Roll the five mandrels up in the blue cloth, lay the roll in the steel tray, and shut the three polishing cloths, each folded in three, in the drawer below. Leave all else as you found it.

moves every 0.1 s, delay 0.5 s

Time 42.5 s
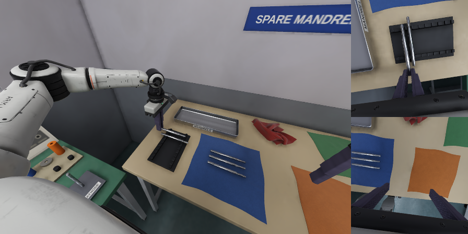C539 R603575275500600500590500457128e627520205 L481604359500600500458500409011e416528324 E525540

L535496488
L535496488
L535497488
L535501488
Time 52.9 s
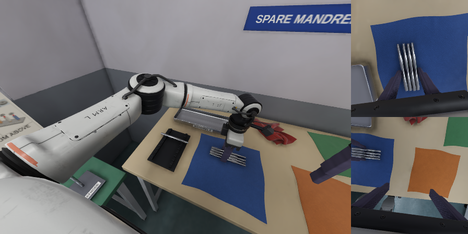C539 R603575275500600500590500457128e627520205 L555616325500600500460500409052e481534318 E525540

hold
hold
hold
hold
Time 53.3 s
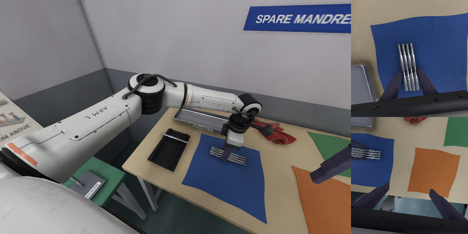C539 R603575275500600500590500457128e627520205 L555616325500600500460500409047e481534318 E525540

hold
hold
hold
hold
L500501500500500500509
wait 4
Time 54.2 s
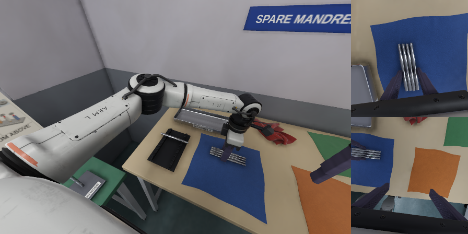C539 R603575275500600500590500457128e627520205 L555616325500600500460500409047e481534318 E525540

hold
L500496500
L501488500
L498479502
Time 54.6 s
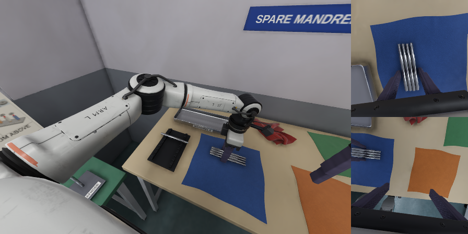C539 R603575275500600500590500457128e627520205 L555616325500600500460500409056e481534318 E525540

L489473504
L484474505
L489486504
L497496501500501500500
hold
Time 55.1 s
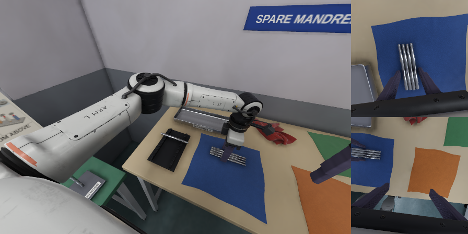C539 R603575275500600500590500457128e627520205 L555613325500600500460500409056e481532319 E525540

L501500500
L496500502500500500470
L481498507
L467495512
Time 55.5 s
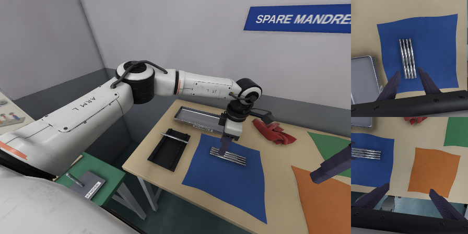C539 R603575275500600500590500457128e627520205 L550604327500600500459500409056e476527321 E525540

L461494514e464489511
L461494513500500501500e464492509
L462494513e465495507
L462496513e465496505
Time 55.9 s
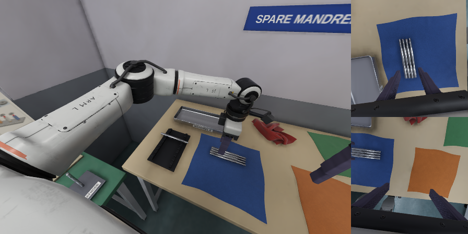C539 R603575275500600500590500457128e627520205 L548604328500600500459500409056e472527322 E525540

L461499514e464497503
L461502514
L462503513
L462503513
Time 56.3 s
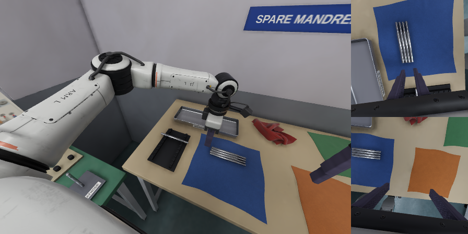C539 R603575275500600500590500457128e627520205 L532602334500600501459501409026e455524327 E525540

L462503514
L465505513
L475509509
L486512505
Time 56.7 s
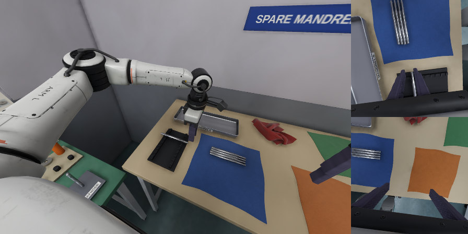C539 R603575275500600500590500457128e627520205 L513601341500600501459501409026e439523328 E525540

L495512502
L499511501
L500511501
L500510500
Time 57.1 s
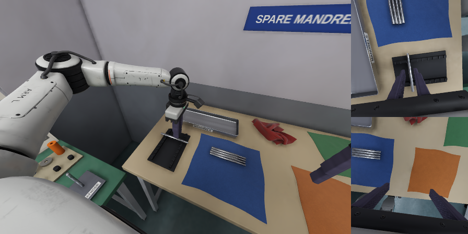C539 R603575275500600500590500457128e627520205 L498604346500600500459500409026e427525326 E525540

L500508500
L500505500500501500500
hold
hold
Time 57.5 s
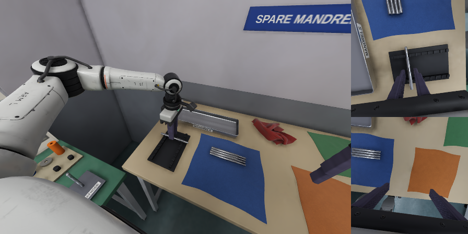C539 R603575275500600500590500457128e627520205 L497608347500600500459500409026e426527327 E525540

hold
L501500500500500500474
hold
L500500500
